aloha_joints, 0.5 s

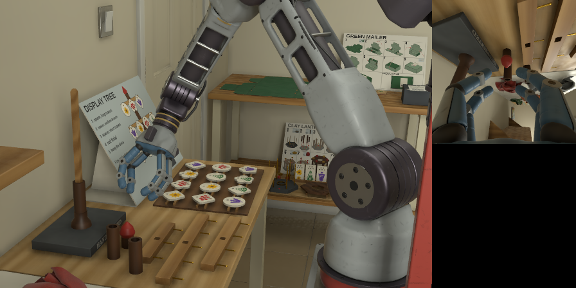R joints 33 35 106 44 59 129, 796 -152 123, 20 59 -79, -97 24 -7, 41, tips 18 -29 147, 18 29 147, -18 29 147, -18 -29 147. Torso joints 385. Base. Camera 315 976 614, 25 -92 -30, -96 -26 2
[0.581, 0.616, 1.848, 0.771, 1.031, 2.250, 0.33, 0.018, -0.029, 0.147, 0.018, 0.029, 0.147, -0.018, 0.029, 0.147, -0.018, -0.029, 0.147, 0.385, 0.000, 0.000, 0.000]

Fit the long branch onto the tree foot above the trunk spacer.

[0.520, 0.492, 2.146, 0.576, 0.799, 2.133, 0.33, 0.018, -0.029, 0.147, 0.018, 0.028, 0.147, -0.018, 0.029, 0.147, -0.018, -0.030, 0.147, 0.385, 0.000, 0.000, 0.000]
